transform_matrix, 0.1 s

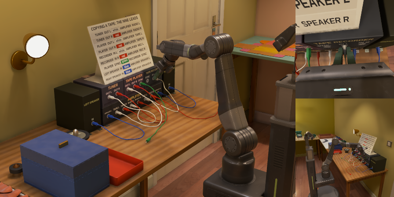R 666 -190 952, 57 1 -82, 1 -100 0, 11. Base. Camera -775 1728 1738, 58 -74 -35, -79 -62 -1
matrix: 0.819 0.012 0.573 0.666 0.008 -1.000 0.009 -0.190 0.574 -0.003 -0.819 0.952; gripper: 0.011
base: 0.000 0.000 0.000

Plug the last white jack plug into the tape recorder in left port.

matrix: 0.815 0.012 0.579 0.668 0.009 -1.000 0.009 -0.189 0.579 -0.002 -0.815 0.952; gripper: 0.021
